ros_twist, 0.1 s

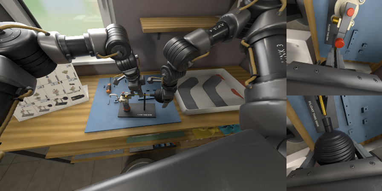R 425 -227 974, 17 -5 -98, 94 -28 17, 95. L 461 -105 1003, -7 -24 -97, 96 -29 0, 4. Base. Head -16 50. Camera 125 -21 1400, 62 -18 -76, -28 -96 0

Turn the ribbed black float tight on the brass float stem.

right_twist: {linear: {x: 0.016, y: -0.007, z: 0.095}, angular: {x: 0.00, y: 0.00, z: 0.00}}
right_gripper: {position: 0.095}
left_twist: {linear: {x: 0.000, y: 0.000, z: 0.000}, angular: {x: 0.00, y: 0.00, z: 0.00}}
left_gripper: {position: 0.000}
cmd_vel: {linear: {x: 0.000, y: 0.000}, angular: {z: 0.00}}
head: {pan: 0.00, tilt: 0.00}
